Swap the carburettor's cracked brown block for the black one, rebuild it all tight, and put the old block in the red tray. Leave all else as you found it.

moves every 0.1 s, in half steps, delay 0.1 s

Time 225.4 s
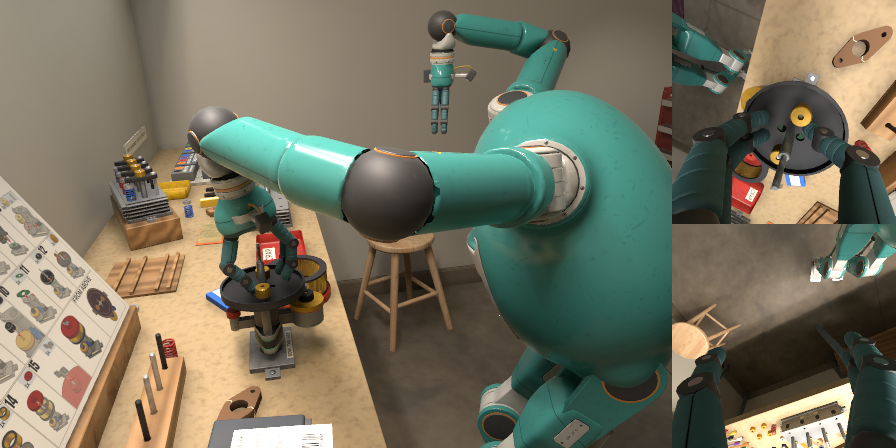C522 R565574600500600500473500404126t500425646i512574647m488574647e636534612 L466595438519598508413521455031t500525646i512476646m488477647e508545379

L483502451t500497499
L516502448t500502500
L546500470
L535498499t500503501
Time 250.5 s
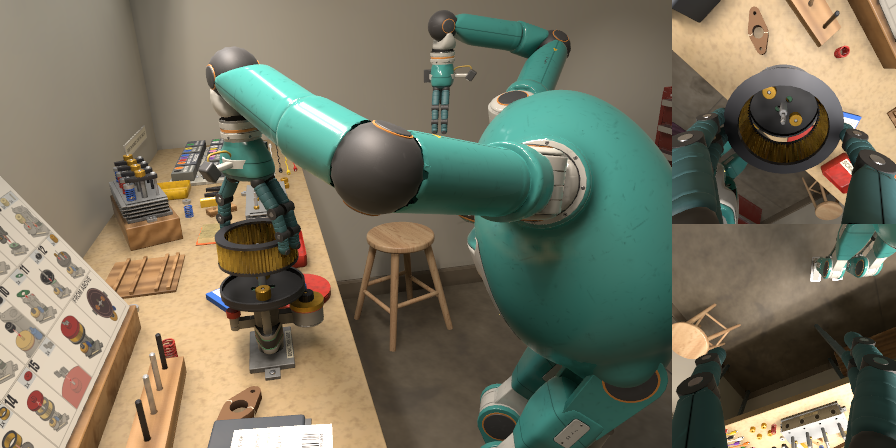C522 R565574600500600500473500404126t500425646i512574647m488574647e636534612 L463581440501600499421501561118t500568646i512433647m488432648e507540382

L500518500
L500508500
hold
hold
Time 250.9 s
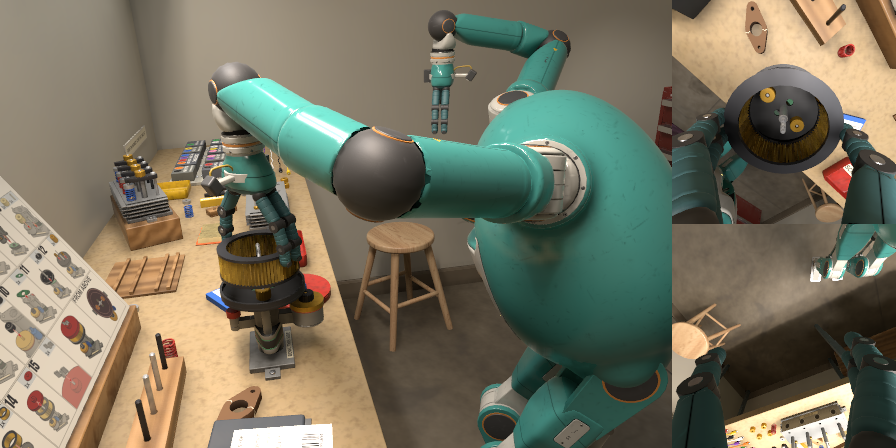C522 R565574600500600500473500404126t500425646i512574647m488574647e636534612 L463584440501600499421501561118t500568646i512433647m488432648e507540382

hold
L500514498501500498500
L500528498503500497500
L500530498
L500522500
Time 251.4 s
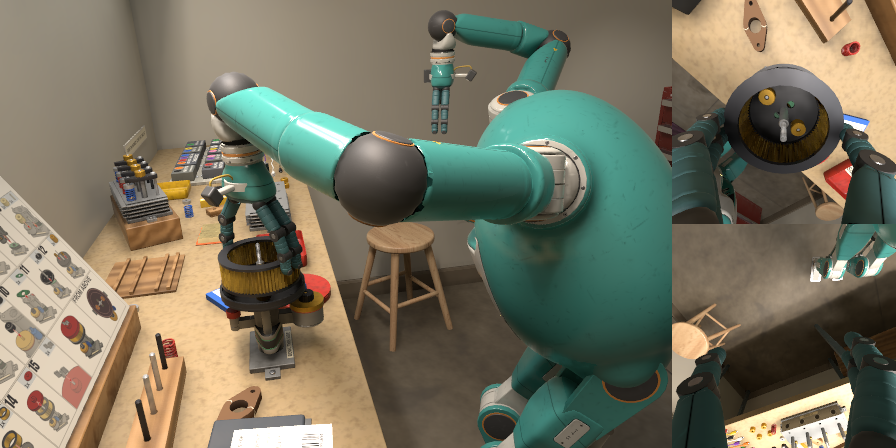C522 R565574600500600500473500404126t500425646i512574647m488574647e636534612 L463588440502600500421502561118t500568646i512433647m488432648e507542381

L500516502
L500514500
L500508500
hold
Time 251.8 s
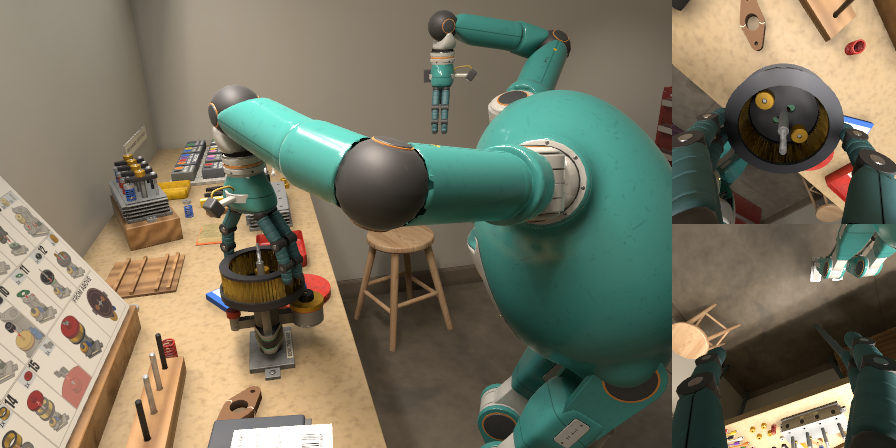C522 R565574600500600500473500404126t500425646i512574647m488574647e636534612 L463591440502600500421502561118t500568646i512433647m488432648e507543381

hold
L500500500t500497501i500503501m500503501
Lt500500501i500500501m500500501
L500498500t500501500i500498500m500498500
Lt500502500i500497500m500497500
Lt500504500i500496500m500496500
L500496500m500497499
L500486500t500504500i500498500
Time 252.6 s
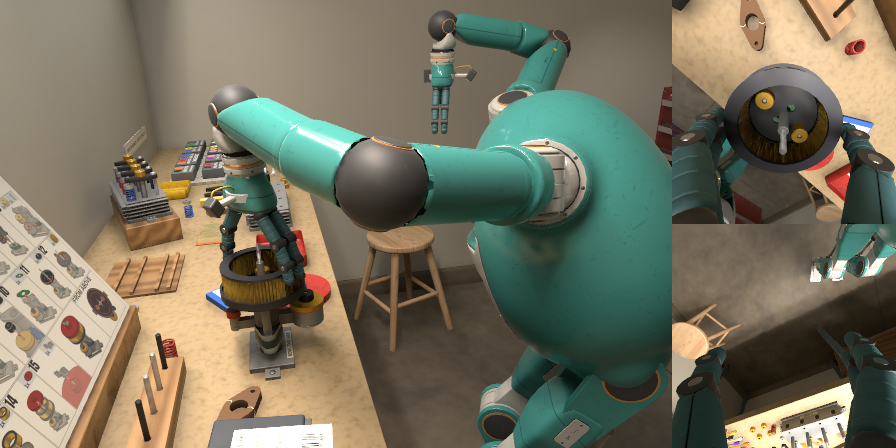C522 R565574600500600500473500404126t500425646i512574647m488574647e636534612 L463591440502600500421502561126t500573646i512428647m488427647e507543381

L500474500t500503499i500499499m500499499
L500466500i500499499
L500466500
L500478500m500499500
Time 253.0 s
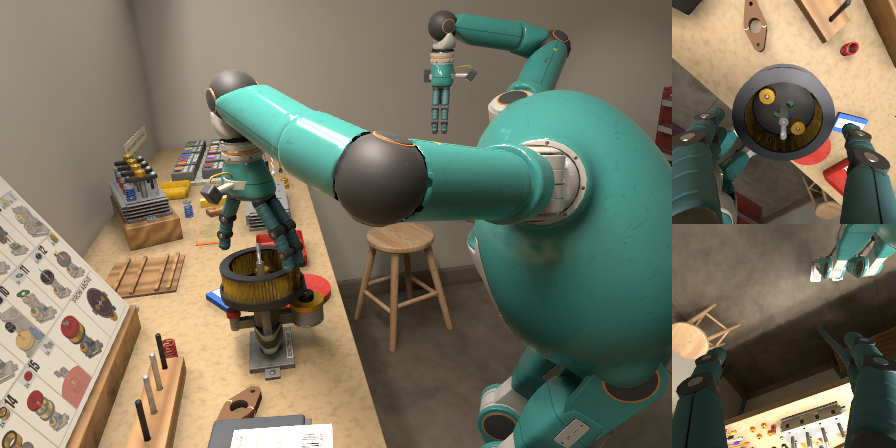C522 R565574600500600500473500404126t500425646i512574647m488574647e636534612 L463584440502600500421501561126t500575646i512427647m488427647e507541381

Li500499500
hold
hold
L502482508t500495500i500505500m500504500
L505466519t500488500i500513500m500512500e493484514
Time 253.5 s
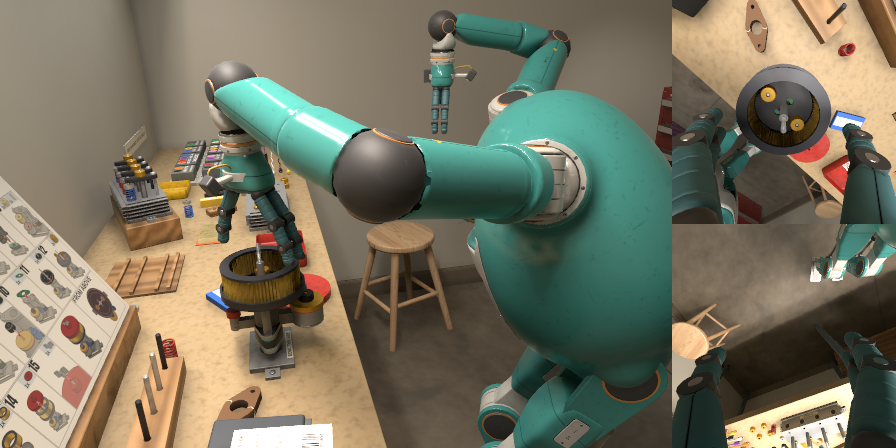C522 R565574600500600500473500404126t500425646i512574647m488574647e636534612 L463583440502600500420502561126t500575646i512426647m488426647e506540382

L509466545t500488500m500512500
L514478573t500490500i500511500m500511500
L517502597t500493500i500511500m500511500
L519528607498502500500t500494500i500511500m500511500
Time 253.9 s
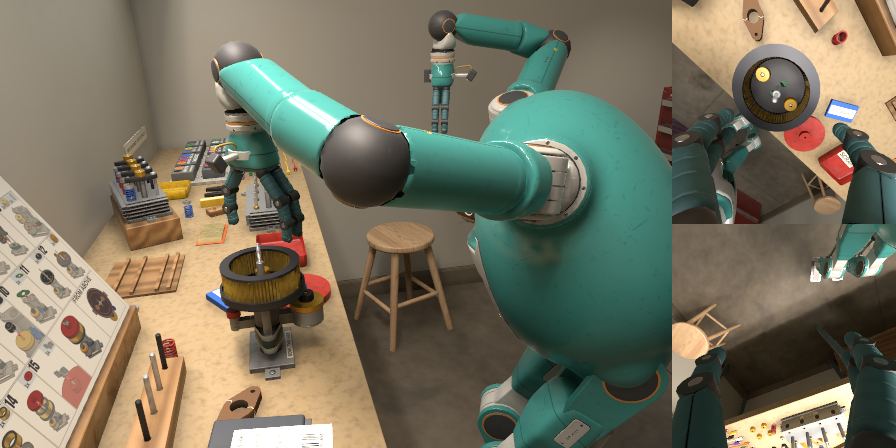C522 R565574600500600500473500404126t500425646i512574647m488574647e636534612 L466577452502600500420501561105t500562646i512440647m488440647e500538391

L519550605t500494500i500511500m500511500
L517566599500500502500t500494500i500511500m500511500e461516564
L516582587t500493500i500511500m500511500e466522560
L513592573t500492500i500511500m500511500
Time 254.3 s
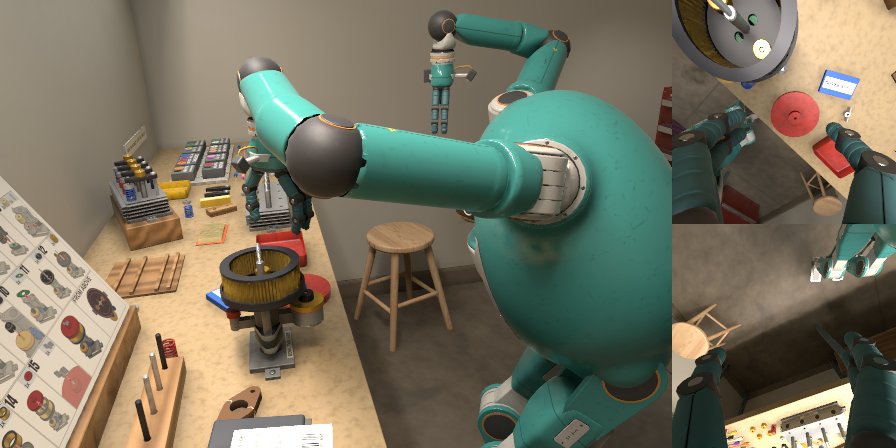C522 R565574600500600500473500404126t500425646i512574647m488574647e636534612 L469589475501600499421501561085t500555646i512453647m488453647e491542406

L510596555500500500500t500491500i500512500m500511500
L507592537t500491500i500505500m500505500
L504576522t500491500i500505500m500505500
L501554510t500492500m500504500
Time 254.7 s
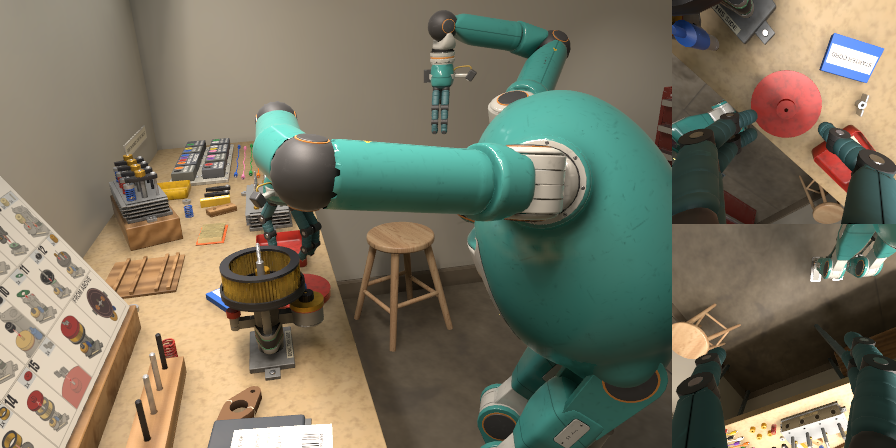C522 R565574600500600500473500404126t500425646i512574647m488574647e636534612 L472609485501600499421502561064t500545646i512464647m488463647e486550413

L500534502i500501500m500501500
L500520500t500498499i500505499m500504499
L500510500t500497500i500501500m500501500
Lt500497499i500502499m500502499
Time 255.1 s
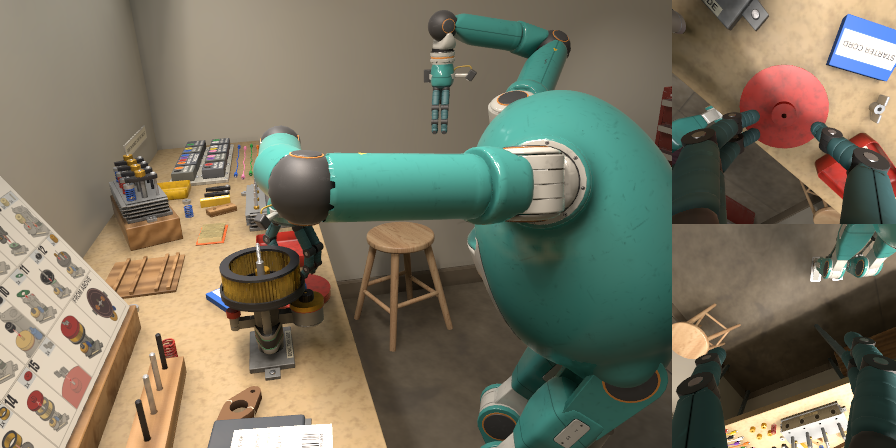C522 R565574600500600500473500404126t500425646i512574647m488574647e636534612 L472616486501600499421501561055t500538646i512467647m488466647e486553413

L500500500t500493499i500504499m500504499
Lt500499500i500501500m500501500
L500502500t500499500i500498500m500499500
L500514500m500498501
L498528500
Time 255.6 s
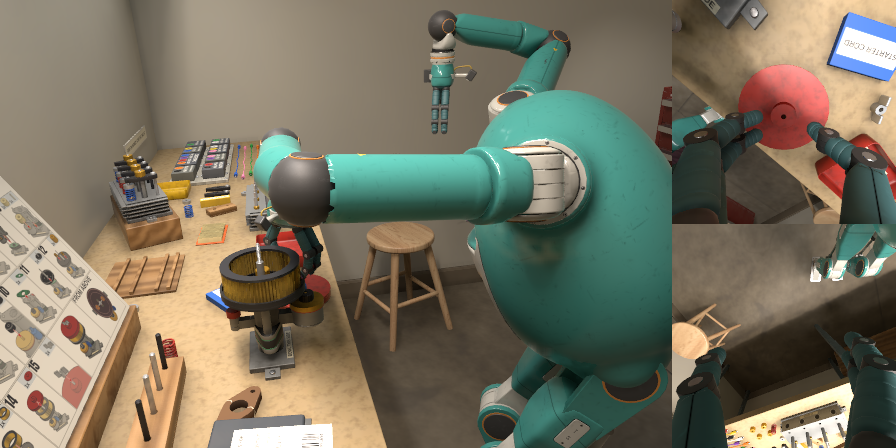C522 R565574600500600500473500404126t500425646i512574647m488574647e636534612 L472617486501600499421501561050t500535645i512468646m488468646e486554413

L499532502
L499530502
L500522500
L500514498
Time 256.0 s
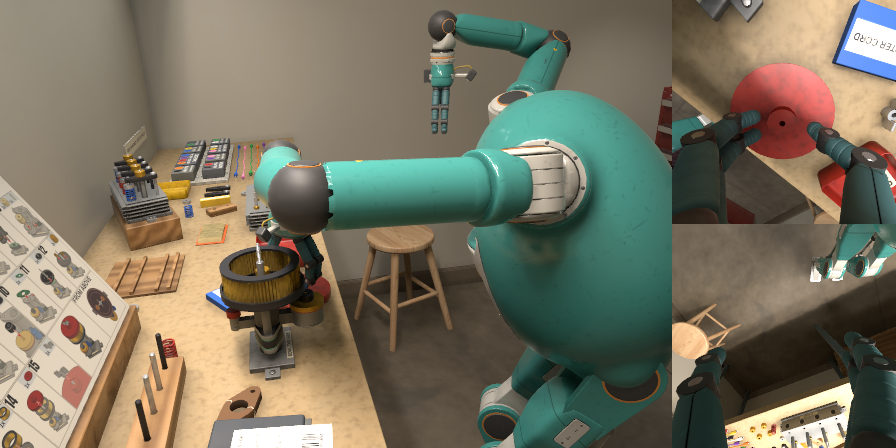C522 R565574600500600500473500404126t500425646i512574647m488574647e636534612 L471623487501600499421501561051t500534645i512466646m488467647e485557414

hold
L500502500
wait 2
Lt500492500i500508500m500509500
Lt500488500i500512500m500512500
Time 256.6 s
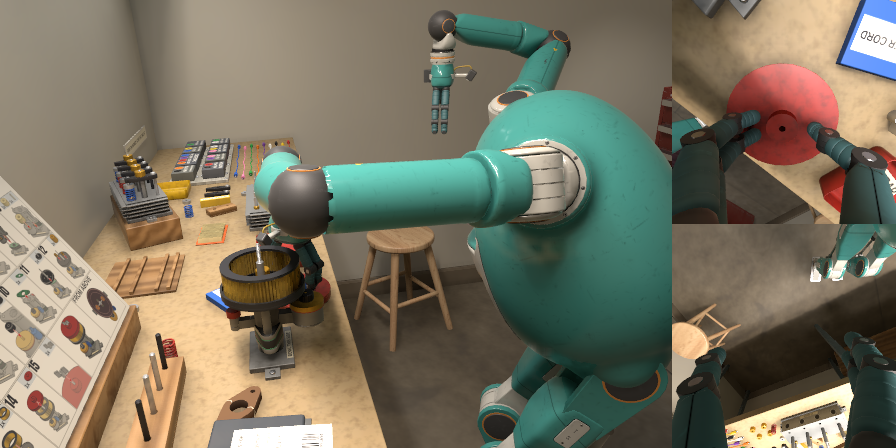C522 R565574600500600500473500404126t500425646i512574647m488574647e636534612 L471624486501600499421501561051t500534645i512466646m488467647e485557414

Lt500488500m500512500
Lt500489500i500511500m500511500
Lt500495500i500504500m500500499
Lt500501500i500504500m500499499
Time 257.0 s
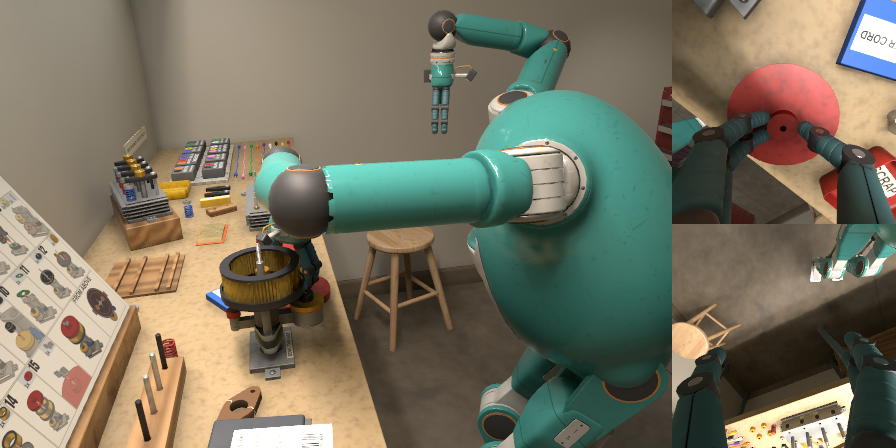C522 R565574600500600500473500404126t500425646i512574647m488574647e636534612 L471624486501600499421501561028t500523646i512479646m488477648e485557414

Lt500494498m500506498
Lt500487495i500508497m500514496
Lt500485495i500508497m500513497
Lt500485495i500510497m500513497
L500494500t500484494i500510497m500514496
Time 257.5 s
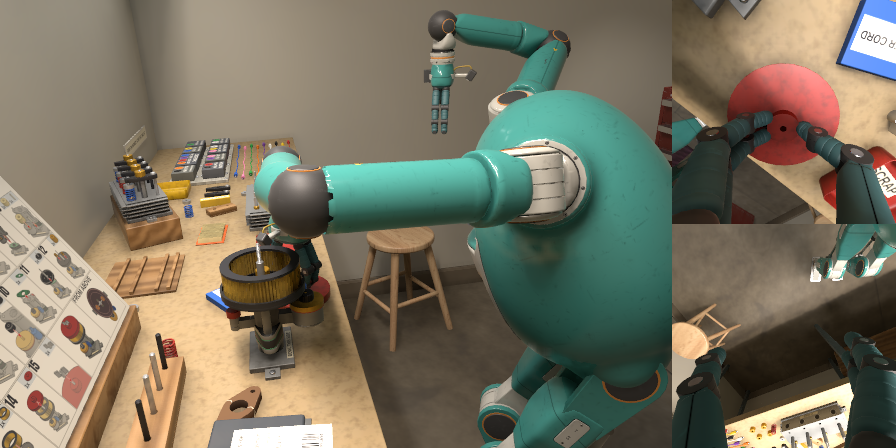C522 R565574600500600500473500404126t500425646i512574647m488574647e636534612 L471624486501600499421501561026t500522645i512480646m488478647e485557414

L500482500t500484494
L500466500t500483494e502476501
L502452500i500511496m500515495
L502440500t500482493i500512496m500516495
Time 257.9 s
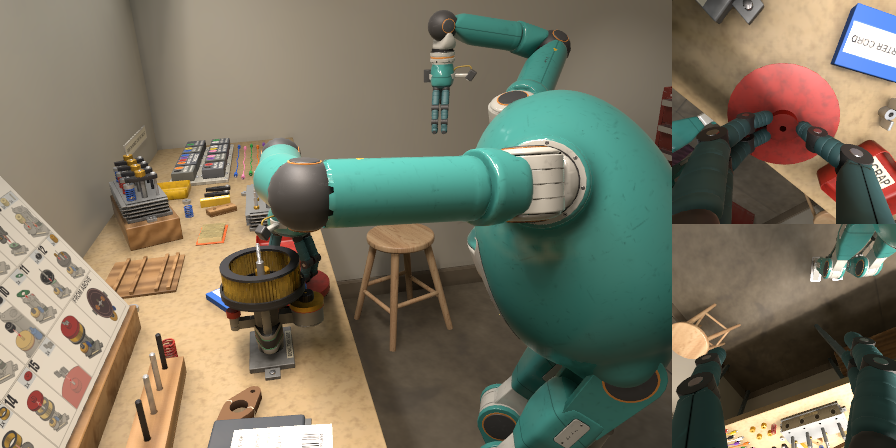C522 R565574600500600500473500404126t500425646i512574647m488574647e636534612 L471618486501600499421501561025t500522645i512480646m488478647e486553413

L500430500t500480492i500514495m500518494
L500424498t500479491i500515495m500519494
L499422496
L499418488
